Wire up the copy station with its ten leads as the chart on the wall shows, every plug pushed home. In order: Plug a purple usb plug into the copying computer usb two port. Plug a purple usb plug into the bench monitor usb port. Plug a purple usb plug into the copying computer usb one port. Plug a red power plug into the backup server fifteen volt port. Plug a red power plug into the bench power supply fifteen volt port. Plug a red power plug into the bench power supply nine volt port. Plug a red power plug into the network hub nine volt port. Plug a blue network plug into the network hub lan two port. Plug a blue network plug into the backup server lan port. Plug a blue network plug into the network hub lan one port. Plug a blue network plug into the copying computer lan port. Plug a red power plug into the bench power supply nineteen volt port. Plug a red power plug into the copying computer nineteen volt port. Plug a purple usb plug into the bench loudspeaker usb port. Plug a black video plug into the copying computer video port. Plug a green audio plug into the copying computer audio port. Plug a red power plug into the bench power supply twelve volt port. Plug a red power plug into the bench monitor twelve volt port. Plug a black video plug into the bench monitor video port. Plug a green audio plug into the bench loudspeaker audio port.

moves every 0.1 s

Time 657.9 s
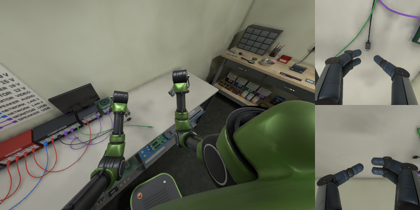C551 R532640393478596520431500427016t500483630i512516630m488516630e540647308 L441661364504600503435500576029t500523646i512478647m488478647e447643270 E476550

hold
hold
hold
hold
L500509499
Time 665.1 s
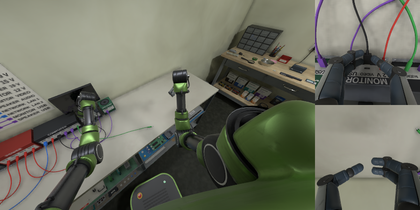C551 R532640393478596520431500427016t500483630i512516630m488516630e540647308 L377676355499600506418502443016t500516645i512484646m488484646e422631281 E476550

L499499500497501499500
L498499502497501499500
L497499503
L497499503
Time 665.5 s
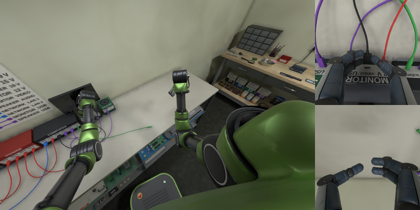C551 R532640393478596520431500427016t500483630i512516630m488516630e540647308 L376676356500600503418502443016t500516645i512484646m488484646e421629283 E476550

L497499503
L497499503
L496499503
L496499503
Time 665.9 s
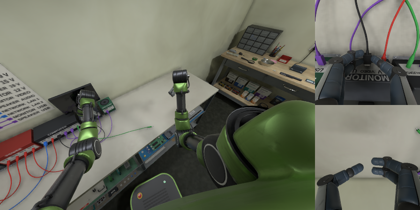C551 R532640393478596520431500427016t500483630i512516630m488516630e540648308 L375676357500600503418502443016t500516645i512484646m488484646e420627284 E476550

L496499503
hold
Lt500493498i500507498
Lt500492497m500507498
